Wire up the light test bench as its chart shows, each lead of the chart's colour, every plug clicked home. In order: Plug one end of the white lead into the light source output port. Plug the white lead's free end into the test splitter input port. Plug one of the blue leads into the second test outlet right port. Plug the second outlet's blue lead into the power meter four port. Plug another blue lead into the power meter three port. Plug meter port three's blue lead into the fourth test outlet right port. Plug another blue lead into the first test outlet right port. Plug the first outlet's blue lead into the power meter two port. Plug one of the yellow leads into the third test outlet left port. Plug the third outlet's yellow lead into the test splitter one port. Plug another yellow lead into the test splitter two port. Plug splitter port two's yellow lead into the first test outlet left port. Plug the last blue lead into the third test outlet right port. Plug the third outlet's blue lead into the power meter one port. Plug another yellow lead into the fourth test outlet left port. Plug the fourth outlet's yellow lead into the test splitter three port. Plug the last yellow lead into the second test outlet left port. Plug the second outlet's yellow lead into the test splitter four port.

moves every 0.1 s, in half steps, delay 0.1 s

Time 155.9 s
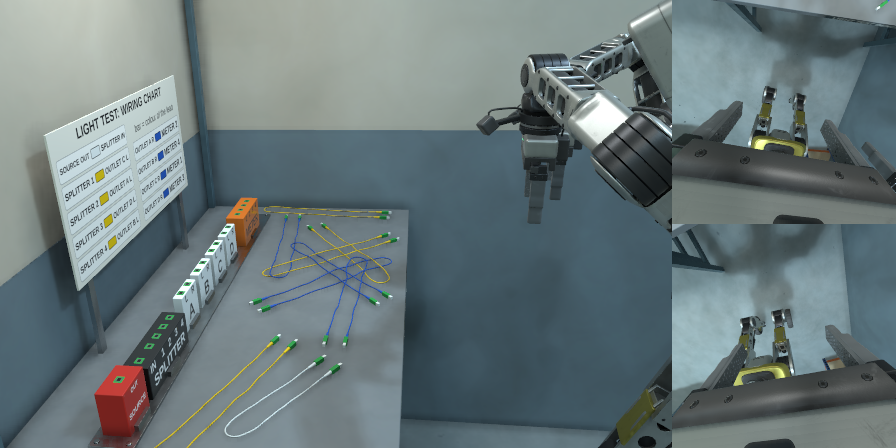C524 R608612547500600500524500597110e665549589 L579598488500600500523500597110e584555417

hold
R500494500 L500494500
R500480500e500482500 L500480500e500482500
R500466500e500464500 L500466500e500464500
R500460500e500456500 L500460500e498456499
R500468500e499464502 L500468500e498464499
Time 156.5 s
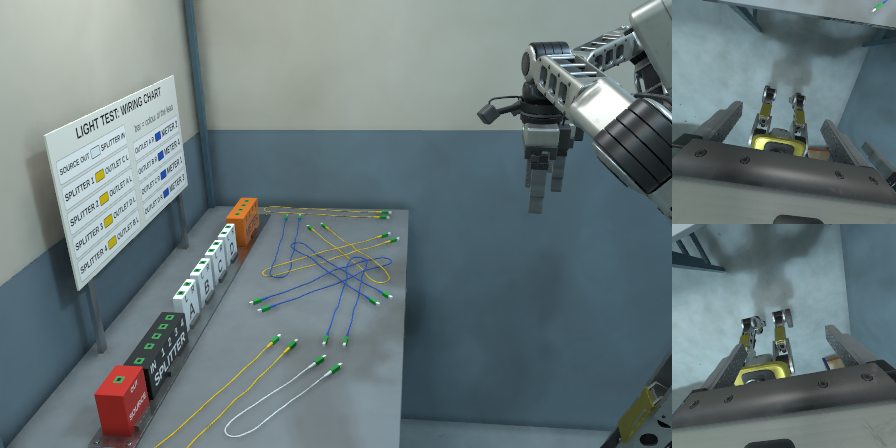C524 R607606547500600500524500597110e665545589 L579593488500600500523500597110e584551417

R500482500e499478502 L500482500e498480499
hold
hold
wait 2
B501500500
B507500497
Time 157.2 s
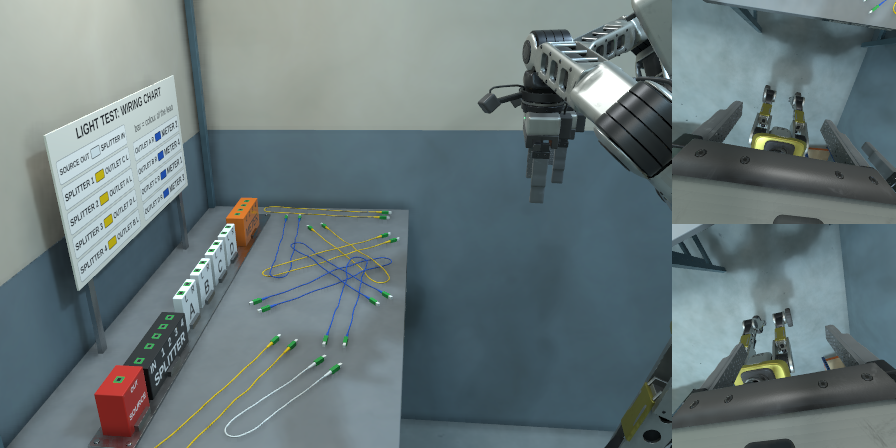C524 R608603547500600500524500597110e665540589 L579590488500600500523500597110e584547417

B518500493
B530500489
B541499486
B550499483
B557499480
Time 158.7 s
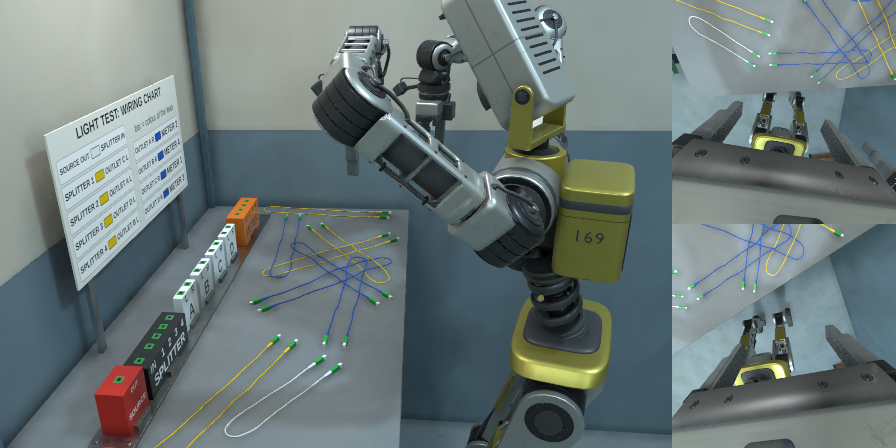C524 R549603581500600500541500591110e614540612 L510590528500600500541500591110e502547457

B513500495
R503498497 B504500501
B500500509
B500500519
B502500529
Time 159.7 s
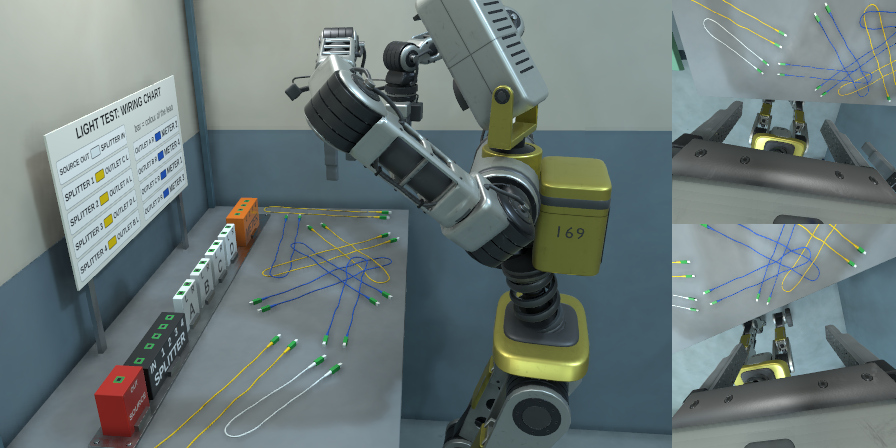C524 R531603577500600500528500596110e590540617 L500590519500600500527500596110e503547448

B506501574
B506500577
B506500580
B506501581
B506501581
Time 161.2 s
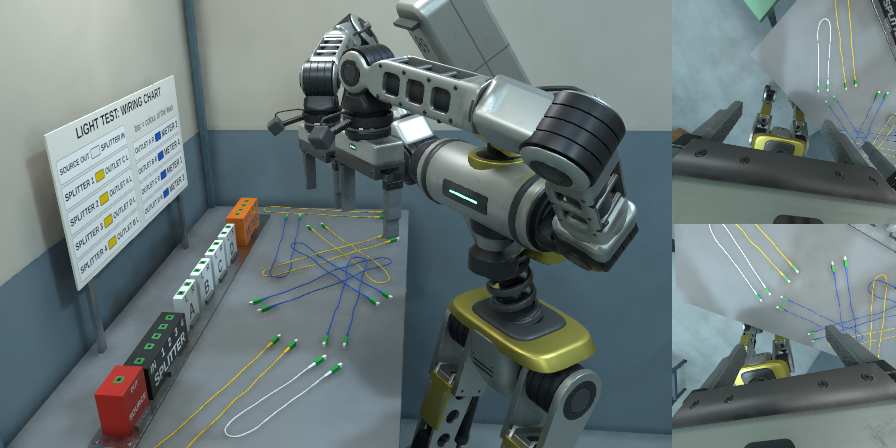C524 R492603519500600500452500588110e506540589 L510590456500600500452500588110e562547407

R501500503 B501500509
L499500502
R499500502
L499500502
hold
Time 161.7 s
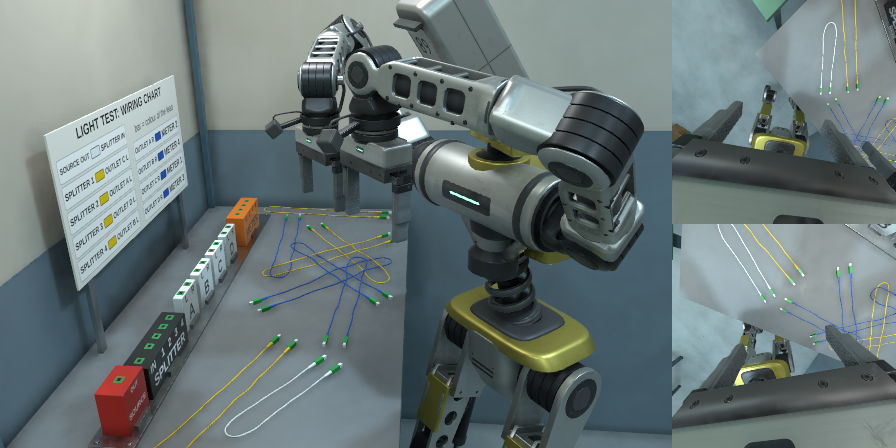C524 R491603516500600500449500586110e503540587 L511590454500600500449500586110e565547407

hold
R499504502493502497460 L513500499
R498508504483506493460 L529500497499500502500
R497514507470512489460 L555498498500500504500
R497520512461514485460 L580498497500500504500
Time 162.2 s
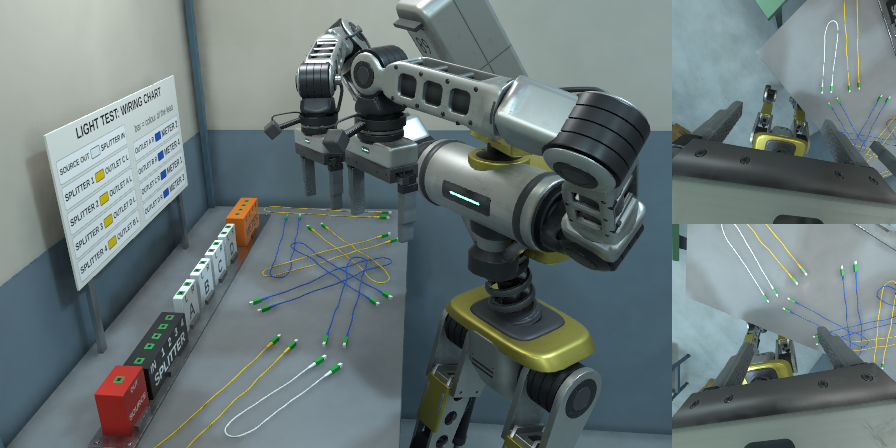C524 R491604516501600496450504587090e502543591 L513590454500600500449500586110e567547405

R501526513458514482464 L589500497500500504500e571502472
R501530513458514482500e491638581 L589500497500500504500e571504476
R504532511464510482500 L584500497e566510478
R509534510475502483500 L578500497501502503500e561514481
R509536508481498483500 L571498496e557514483
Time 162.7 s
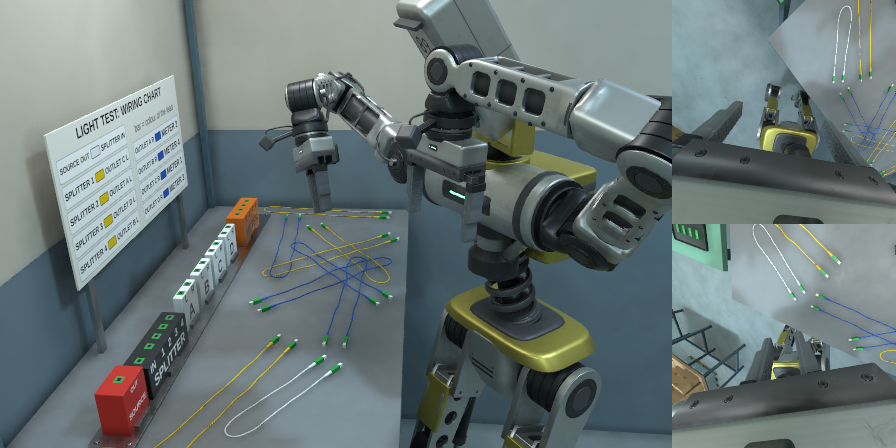C524 R491611520514589458466545583030e499576612 L537590453494600500449497586110e585548398

R513548506488494482500 L574498495499500502500e561516485
R522574505498482475500 L585500495498500504500e567522486
R526580505505474474500 L582500496500500504500e565526487
R520560500508476482500e492492494 L564500497e550522491
R509542495514482488500e472502479 L543500497500500500500
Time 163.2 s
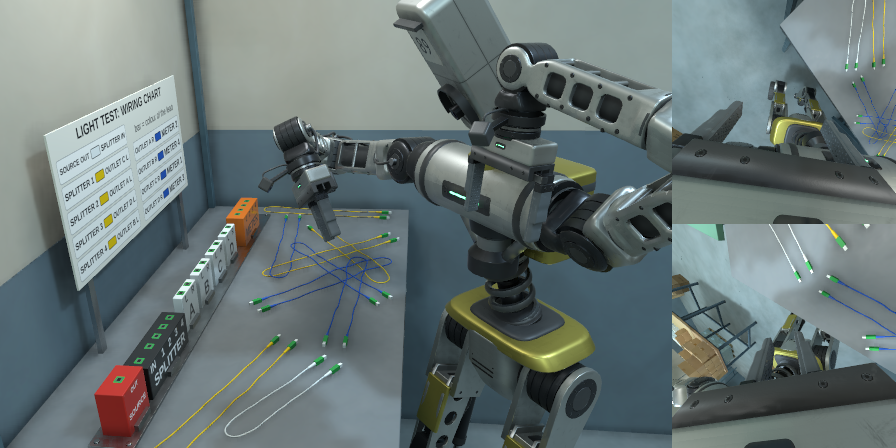C524 R496626521537581454468558575030e495610610 L558589452490600500450495586110e602554394

R504540491517480490500e454544450 L522500499
R506544487521476492500e448566429 L509500500
R505548483526474491500e448570414 L504500500
R501556472535468489500e440560391
R496564463542464490500e438538377
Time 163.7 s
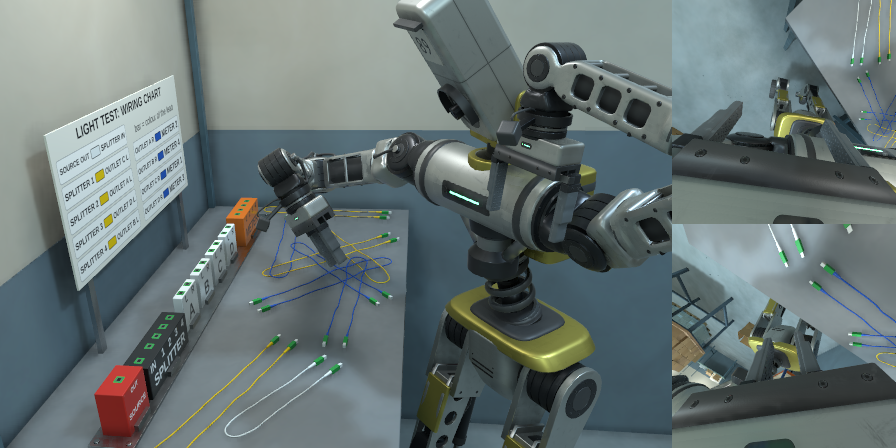C524 R498638519553582477457549576030e484620596 L564589451490599500450495586110e607556393

R487564460544466493500e444514378
R483560460544468495500e453498382
R478556460543470497500e459478384
R473554458544474499500e463458384
R468552458541476500500e473448381
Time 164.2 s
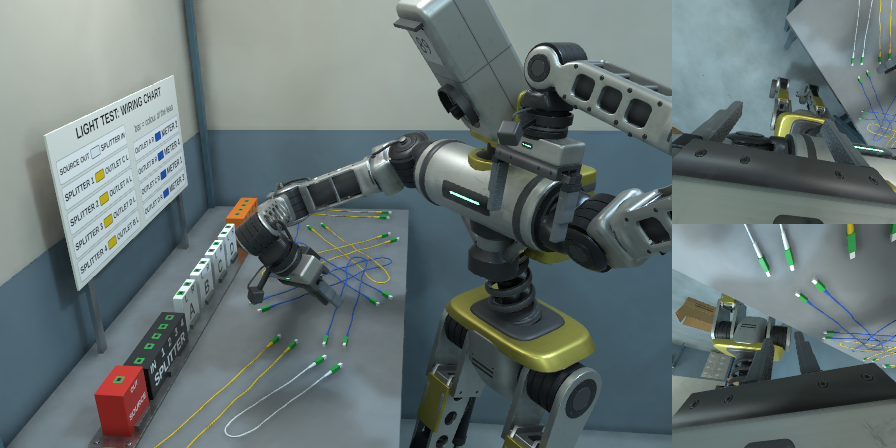C524 R495653509559578522438525575030e469623564 L564590451490600500450495586110e607556393

R468550462536480502500e486450387
R473542473526488505500e498468414
R479534482516492503500e505486439
R489524491e504492467
R495514496502500501500e501492487
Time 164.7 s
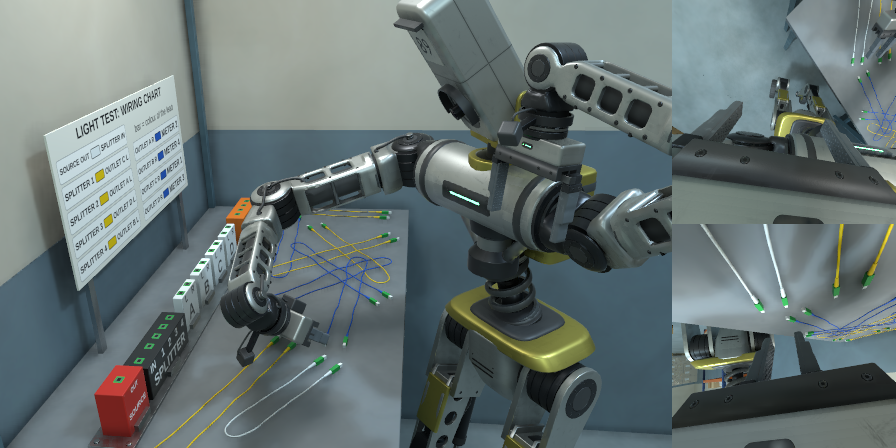C524 R486666499551564557425501566030e466614538 L564590451490600500450495586110e607556393

hold
R500502500
hold
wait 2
R503524512e498498504
R505546524500500500492e497494507
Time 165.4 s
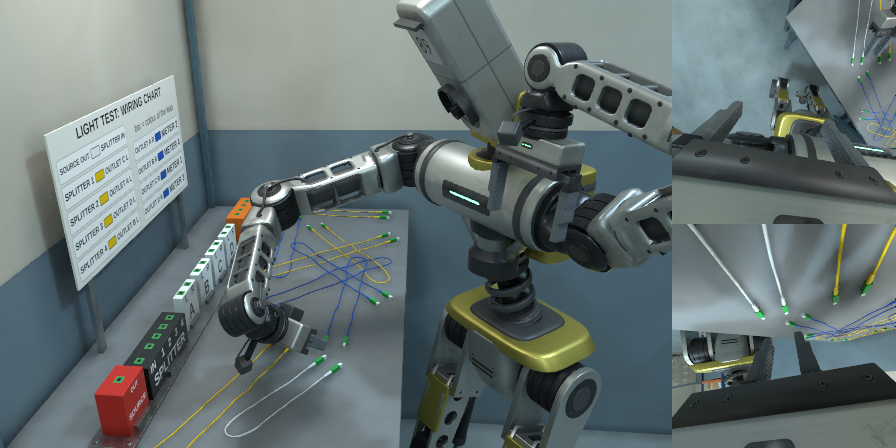C524 R486668499551564557425500566030e466613536 L564590451490600500450495586110e607556393

R503548523e497492501
R501538513e500494496
R500530504e502500494
R500522500
R500514500
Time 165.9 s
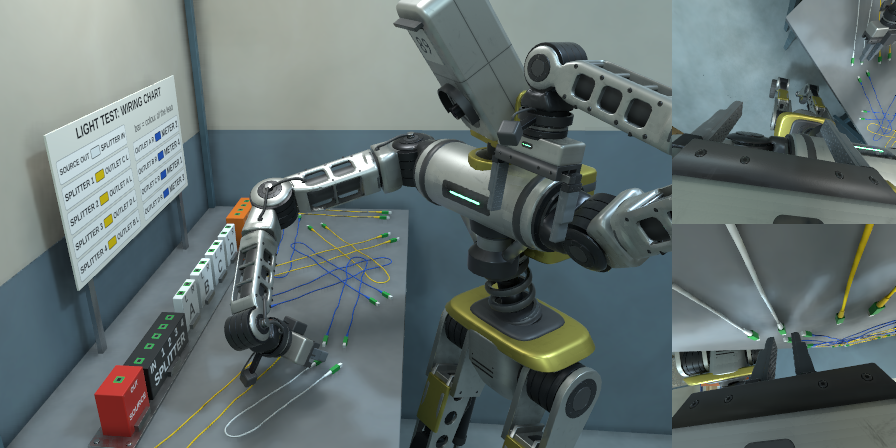C524 R486678503551564557425500566022e466612536 L564589451490600500450495586110e607556393

R500508500499502502478
R500504500
R500502500500500500500
hold
R500498500
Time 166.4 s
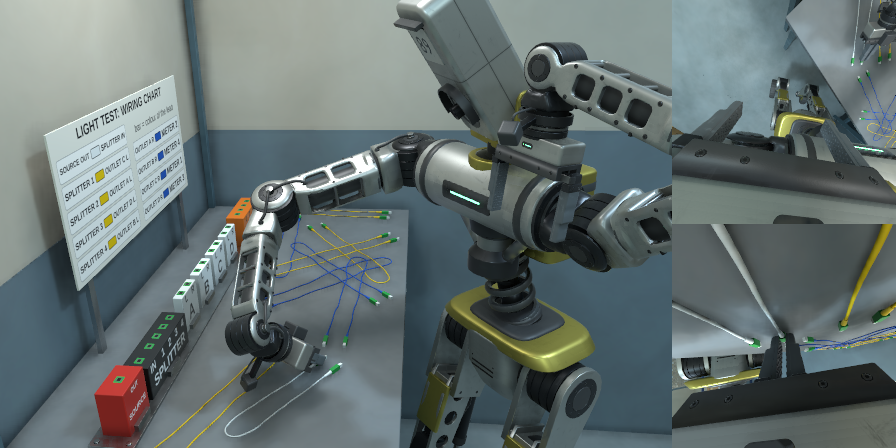C524 R486681503551564557426500567007e467613535 L564590451490600500450495586110e607556393

R499486502
R498470499501504503500
R489460491509524515500
R477460483519546526500
R468468478525562533500
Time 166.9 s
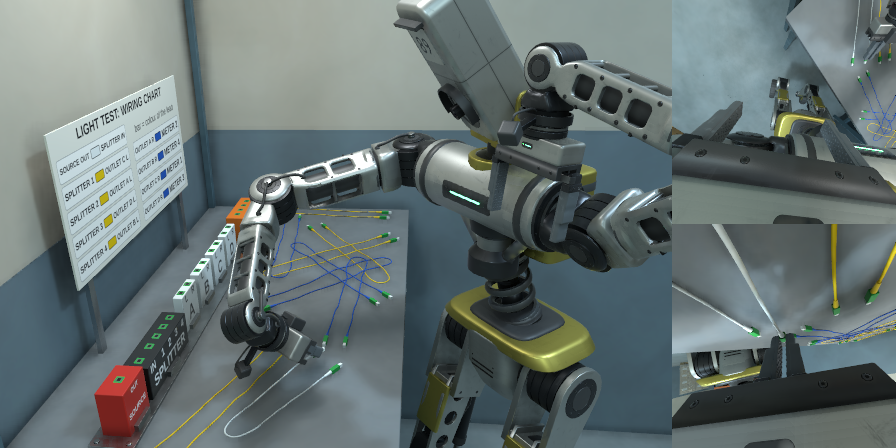C524 R485674502553566554434492575007e466610537 L564590451490600500450495586110e607556393

R465478474526568535500
R464482473529572534500
R463484475530572532500e496474505
R464484473530574531500
R462484473531574529500
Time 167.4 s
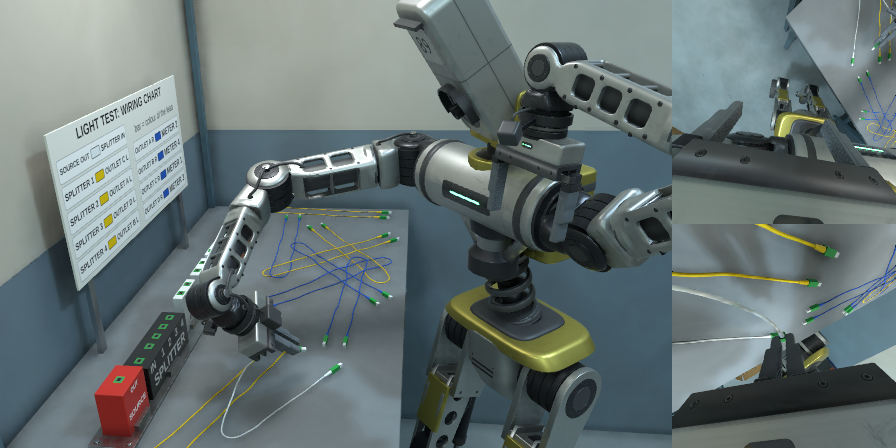C524 R475669495560572535498458591007e464603539 L564589451490600500450495586110e607556393

R460484472530574526500
R460486472529576523500
R458486471531578520500
R458486471530578517500
R458486471529576515500e499480502
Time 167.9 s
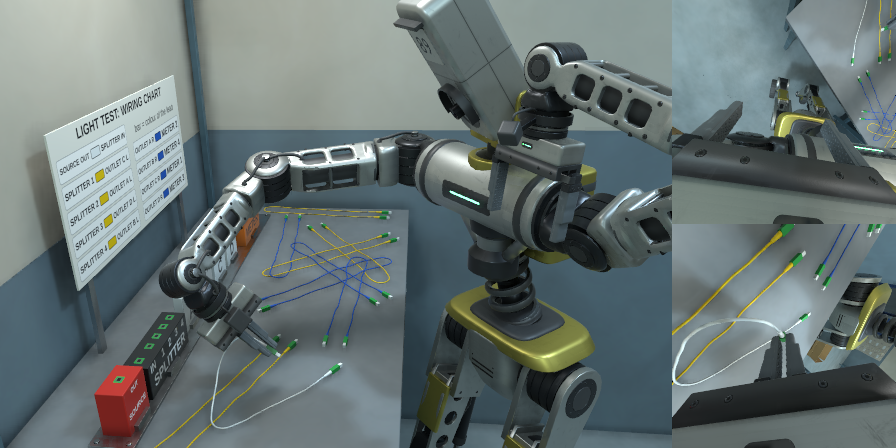C524 R464664487561578512563443552007e464599540 L564590451490600500450495586110e607556393

R457484473529578513500e499478502
R457484473528580510500e498482499
R455484474525580507500
R455486474524580504500 L500500500
R455486474523580501500
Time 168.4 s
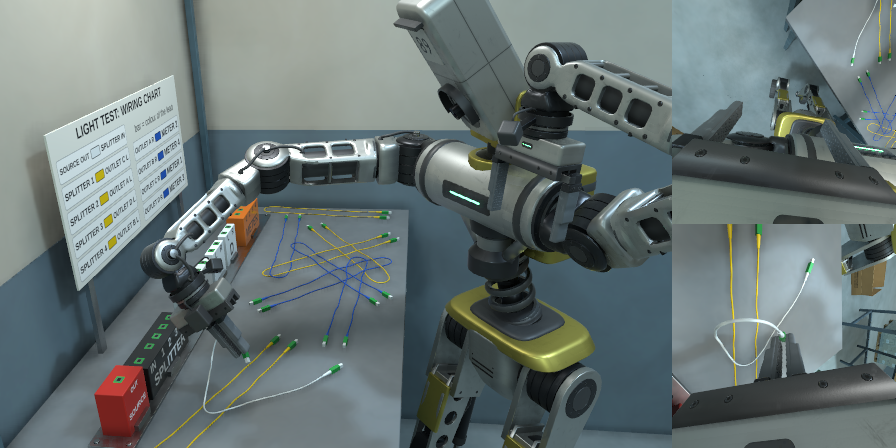C524 R452660480555583490581445481007e464594541 L564590451490600500450495586110e607556393

R455484474523580497500
R454484476522580494500
R454486476520580494500
R454486476517582490500
R453484478516582487500e502484501
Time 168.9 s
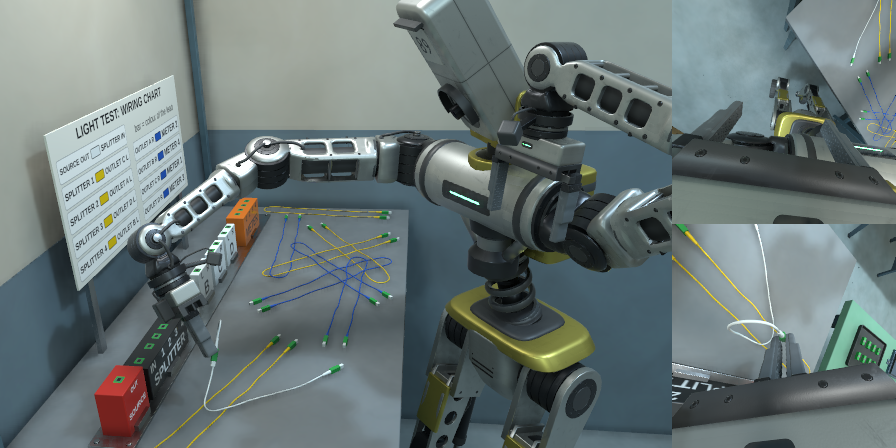C524 R440656473543585470540452422007e464591541 L564589451490600500450495586110e607556393

R452486479514580487500
R453486478512580483500
R452486479511582481500
R453488482508580477500
R453488484506580476500
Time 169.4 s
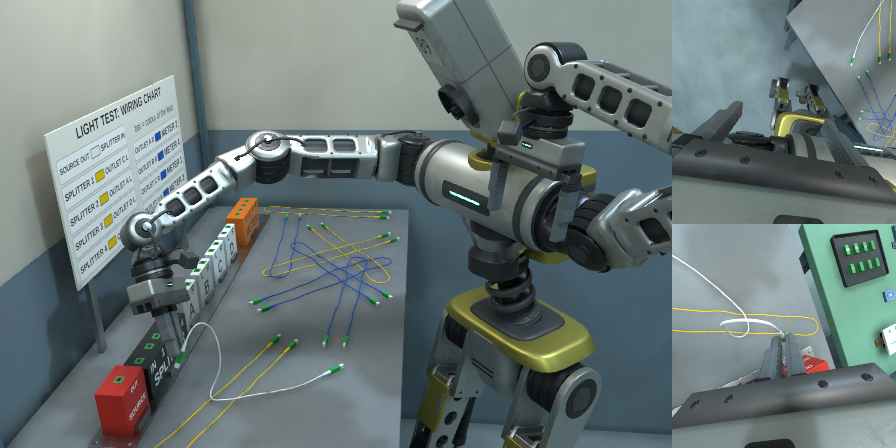C524 R427652468526584453468462413007e464589541 L564589451490600500450495586110e607556393

R453488484504580476500
R452490486500578474500
R452492486497578471500
R453494488496578470500
R457496488496572470500
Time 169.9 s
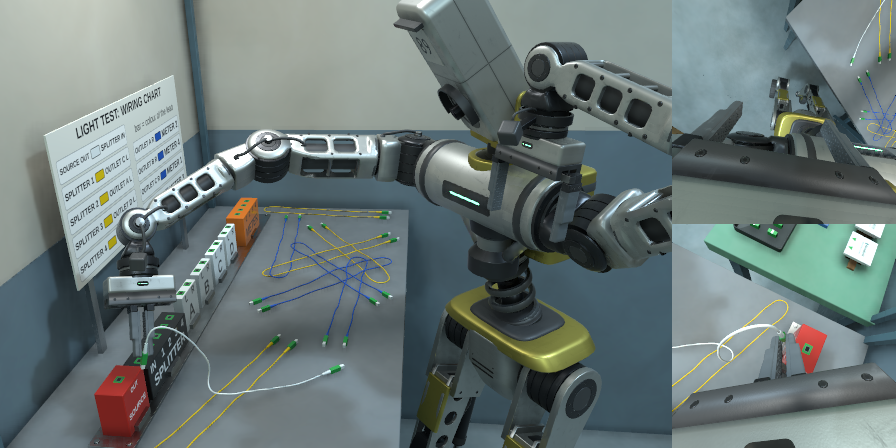C524 R414650464508580441411479460008e464588541 L564589451490600500450495586110e607556393

R460498491493566471500
R467506495492552477500e499512502
R476510496494538484500e498516504
R486512498496522489500e500514500
R494510499498510495500e500510500
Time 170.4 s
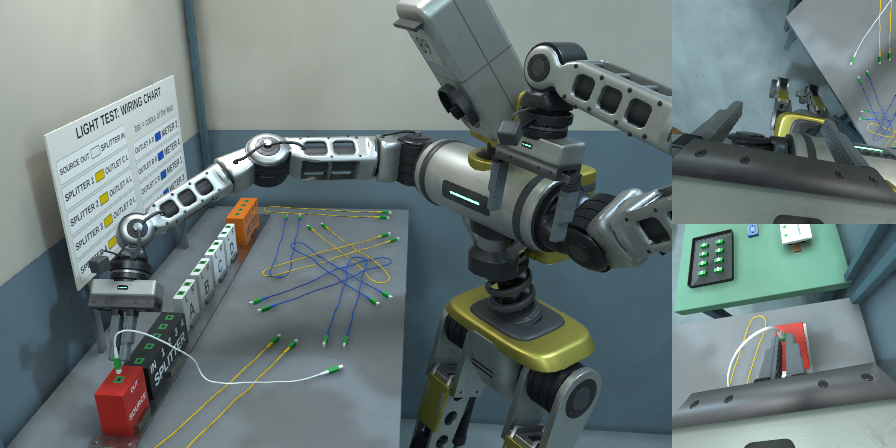C524 R405651462494577436400499508008e464590540 L564589451490600500450495586110e607556393

R498504499
hold
hold
hold
hold
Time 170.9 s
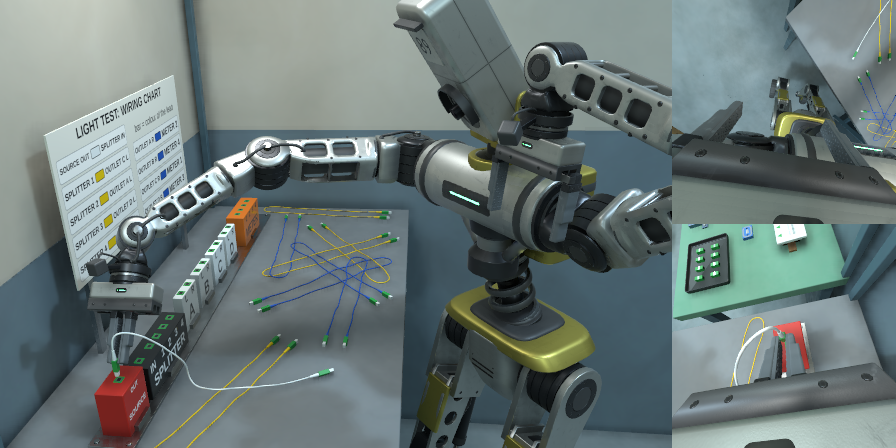C524 R405652462493576436401500511008e464591540 L564589451490600500450495586110e607556393

hold
hold
hold
hold
hold
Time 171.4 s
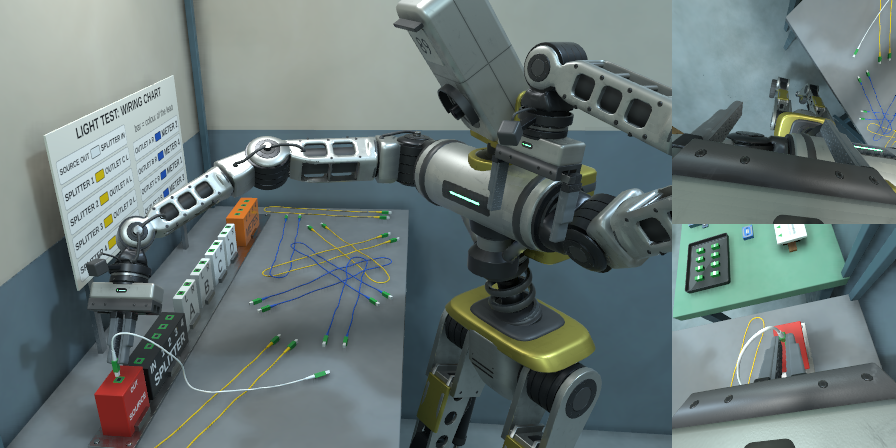C524 R405652462493576436401500510008e464591540 L564589451490600500450495586110e607556393

hold
hold
hold
hold
hold
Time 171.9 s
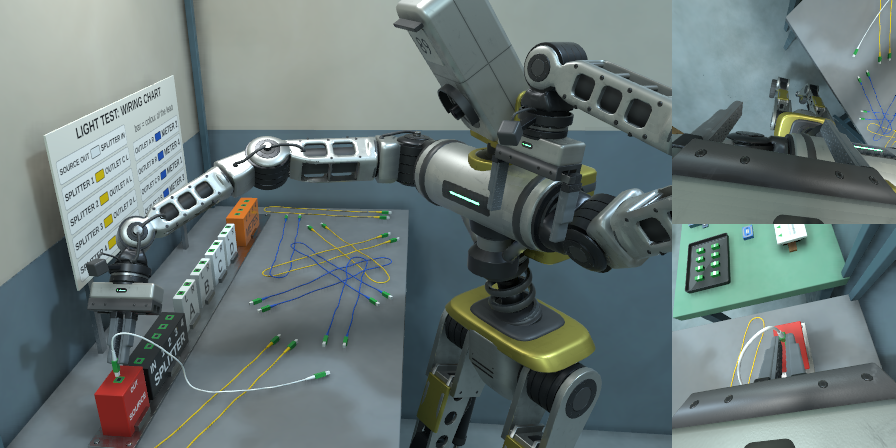C524 R405652462493576436401500510008e464591540 L564589451490600500450495586110e607556393

hold
hold
hold
hold
hold
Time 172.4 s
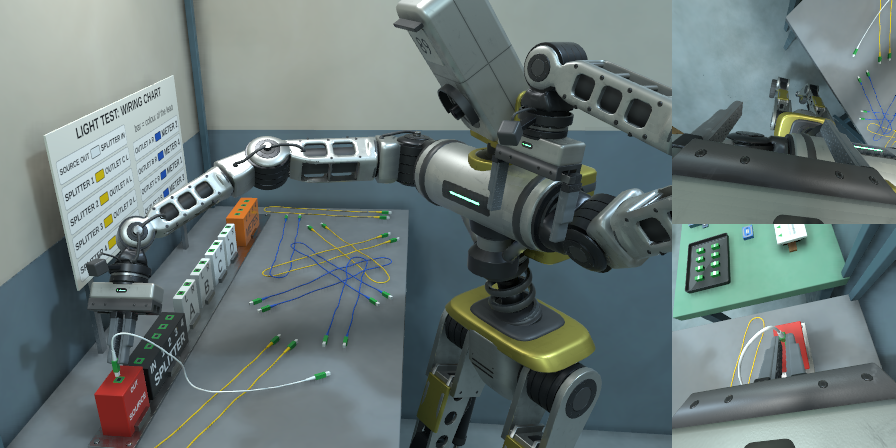C524 R405652462493576436401500510008e464591540 L564589451490600500450495586110e607556393

hold
hold
hold
hold
hold
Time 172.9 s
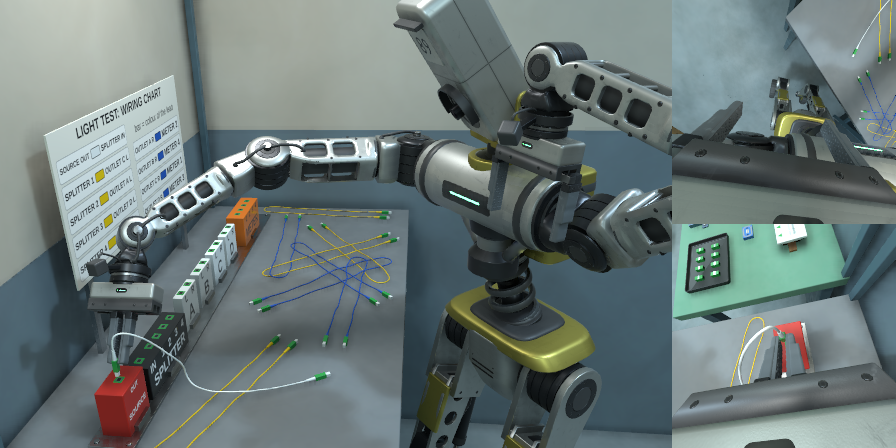C524 R405652462493576436401500510008e464591540 L564589451490600500450495586110e607556393

hold
R497506507
R494510515
R494512513
R498510506
R500508500
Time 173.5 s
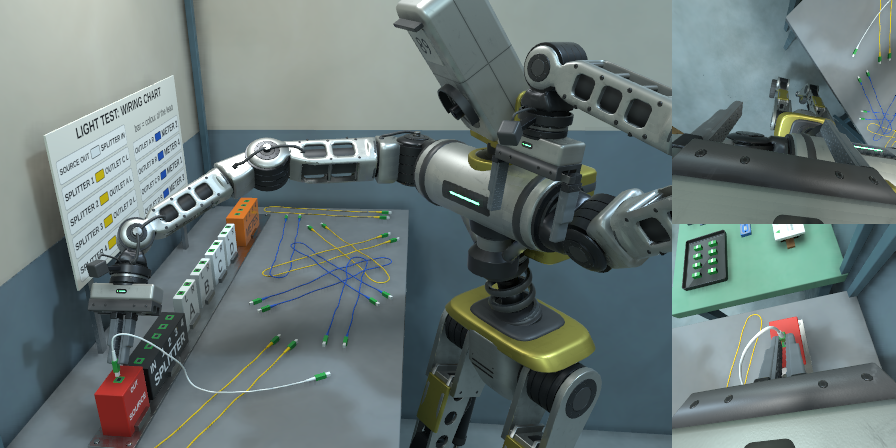C524 R404653464493576436401500510008e464593541 L564589452490600500450495586110e607556393

R500508500
R500512500
R500514500
hold
hold
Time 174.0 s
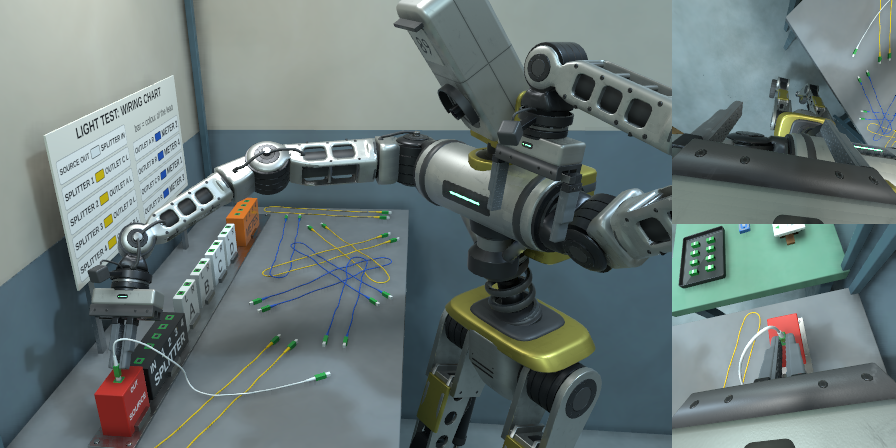C524 R404656464493576436401500510008e464594541 L564589451490600500450495586110e607556393

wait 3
R500516500
R500526500
R500530500
R500530500
R500524500504500500500
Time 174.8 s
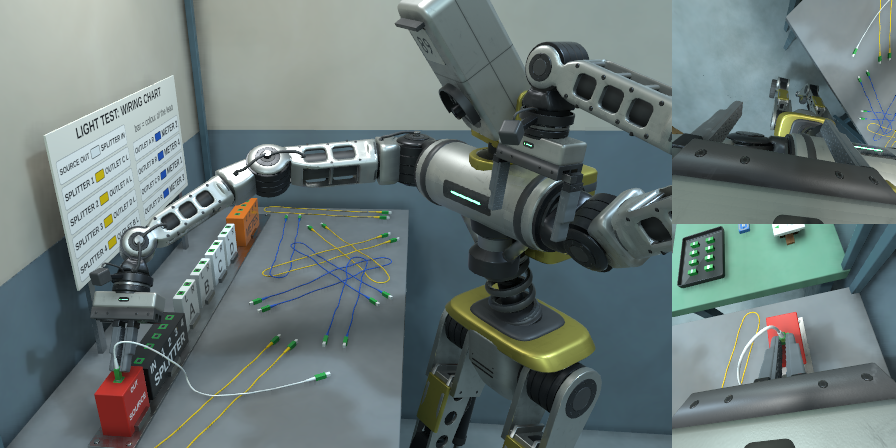C524 R404658464493575434401500510008e464596541 L565589452490599500450495586110e607556393

hold
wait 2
R500514500
R500506500
R500504500
hold
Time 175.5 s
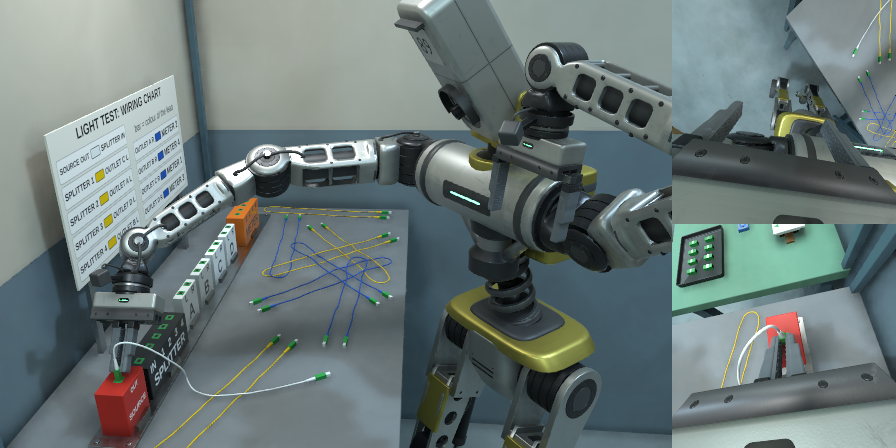C524 R404658464493576435401500510007e464596540 L564590451490600500450495586110e607556393

hold
hold
hold
R502504501500500500523
hold
hold
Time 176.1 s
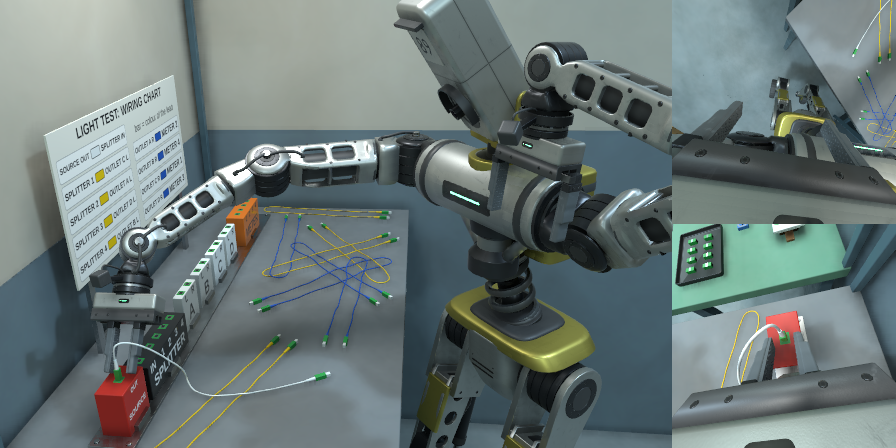C524 R404658464493576436401500510031e464595541 L564589451490600500450495586110e607556393

hold
R499494506
R500482515
R503472528494504499500
R513466536481510498500
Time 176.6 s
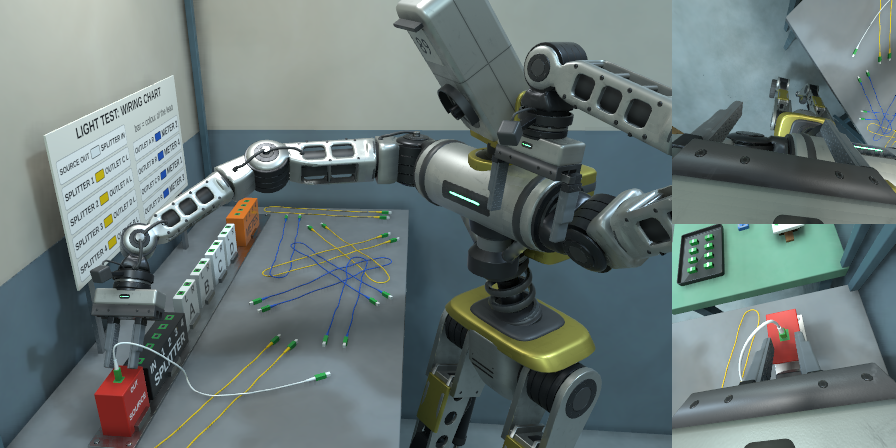C524 R404657466493576436401500511030e463594543 L564589451490600500450495586110e607556393

R523476543465516500500
R532490542453524504500
R541504542450530509500
R552512540459532515500
R561514541473534517500
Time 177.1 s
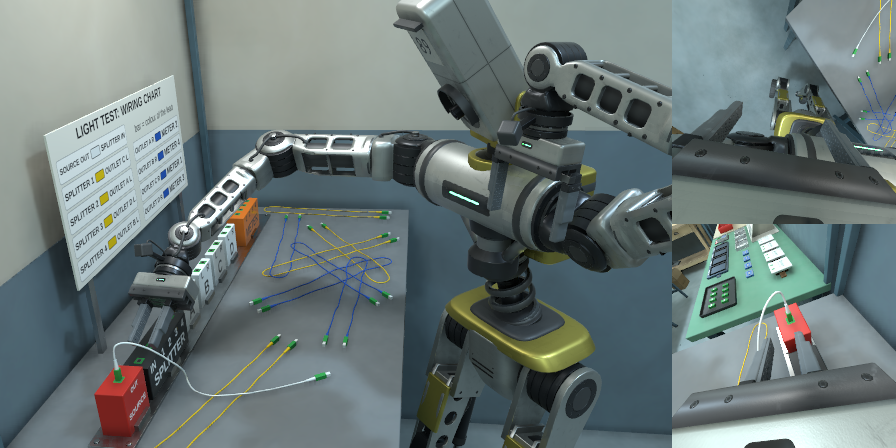C524 R412653478474548416405503531030e466596573 L564589452490600500450495586110e607556393

R570518539493536517500e532516566
R579520530510534513500e515484531
R581520520526532505500e495462496
R578520516537532496500e480454470
R575522513542530488500e476464450 Le500502500
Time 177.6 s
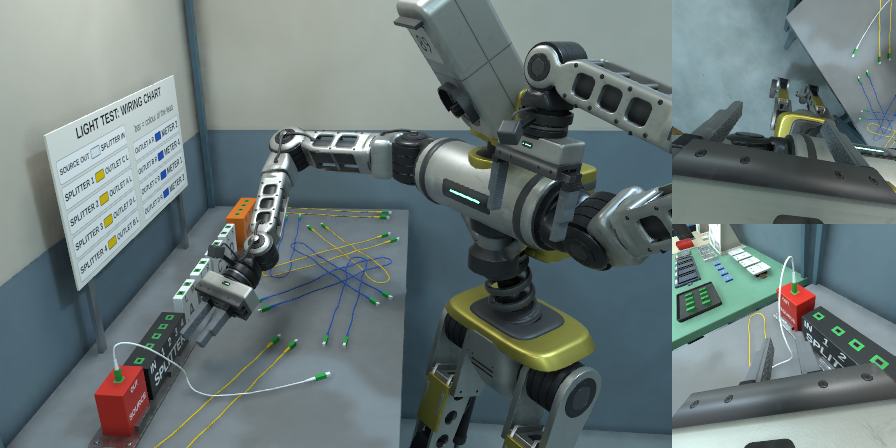C524 R430657485447545428418492556030e472599587 L564589452490600500450495586110e607555393

R573520508546530480500e471470435
R572518505546528474500e469462415
R566512503545526472500e474462404
R563510501542528468500e480464404
R559512499539528465500e487472409
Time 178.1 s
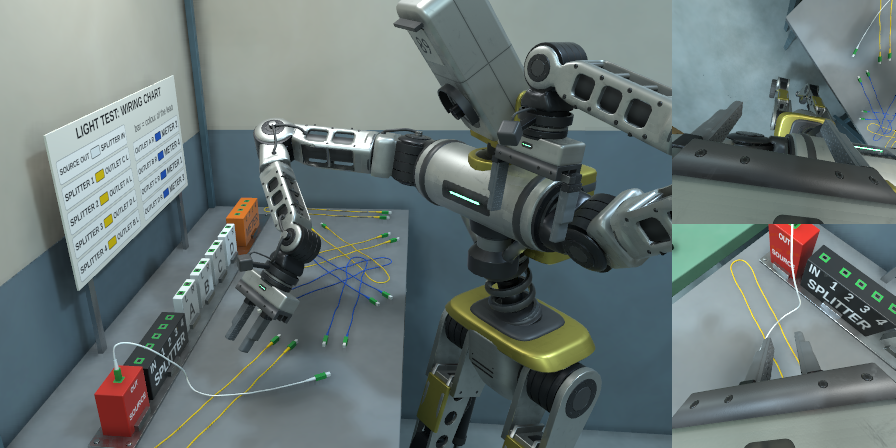C524 R451662488446579473433479571030e465589569 L564589451490600500450495586110e607556393

R556510500538528462500e493478414
R558510501536528457500
R558510501533528453500
R556512502530526450500
R553512503529526447500
